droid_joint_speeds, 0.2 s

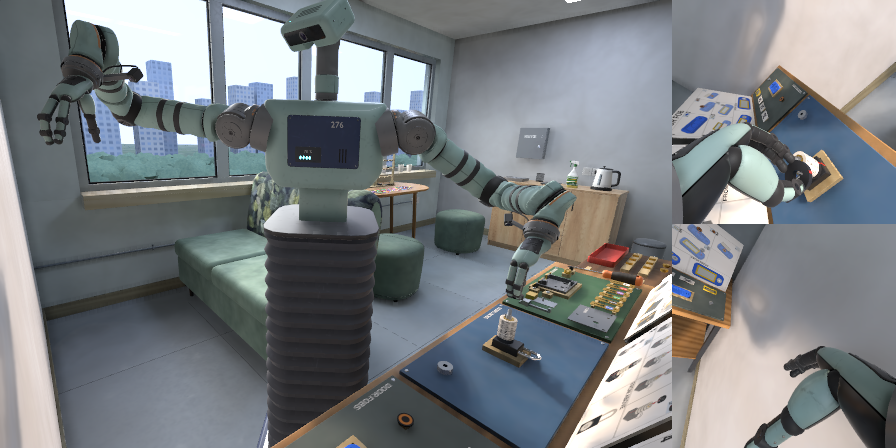R joints -22 93 47 118 117 -91 53, 357 -431 399, 0 0 -100, 100 0 0, 81, tips 13 -10 103, 18 89 104, 3 90 105. L joints -15 57 15 111 104 -80 -15, 326 423 123, -1 0 -100, -77 64 1, 18, tips 12 -23 104, 20 -55 105, 6 -53 105. Torso joints 365. Base. Camera 989 58 421, -97 -2 -25, -3 100 4

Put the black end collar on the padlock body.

[0.00, 0.00, 0.03, 0.00, 0.02, -0.03, 0.01, 0.00, 0.000, 0.000, 0.000, 0.000, 0.000, 0.000, 0.000, 0.000, 0.000, 0.24, -0.10, -0.29, 0.21, -0.80, 0.22, 0.96, 0.95, 0.000, 0.000, 0.000, 0.000, 0.000, 0.000, 0.000, 0.000, 0.000, -0.006, 0.000, 0.000, 0.00]
